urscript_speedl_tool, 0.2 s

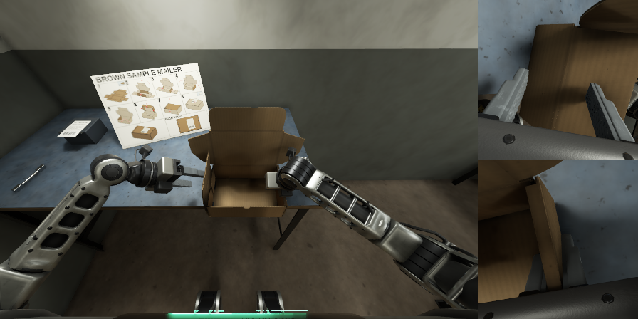R 136 494 307, 0 92 39, 100 0 0, 9. L -140 411 281, 67 66 33, 70 -71 1, 64. Base. Head 0 49. Camera 518, 0 75 66, 100 0 0

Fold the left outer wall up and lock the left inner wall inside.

speedl(in_tool([0.000, 0.000, 0.000, 0.00, 0.00, 0.00]), a=5) # right
rq_move(255) # right
speedl(in_tool([0.005, 0.076, 0.088, 0.04, 0.05, 0.02]), a=5) # left
rq_move(100) # left
set_base([0.000, 0.000, 0.00])
set_head([0.00, 0.00])
